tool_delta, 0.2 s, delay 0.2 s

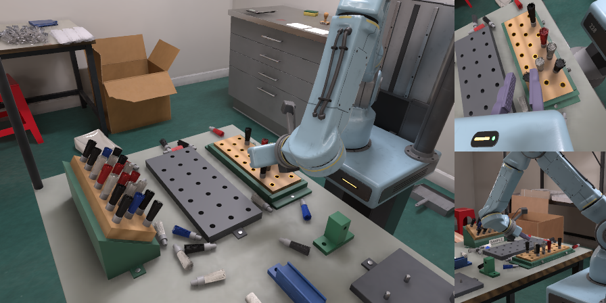R 112 404 640, -28 56 78, 94 -1 35, 25. Base. Camera 1307, 2 53 85, 100 -3 0

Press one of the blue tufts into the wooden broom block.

R504457476512485484500 B500500500
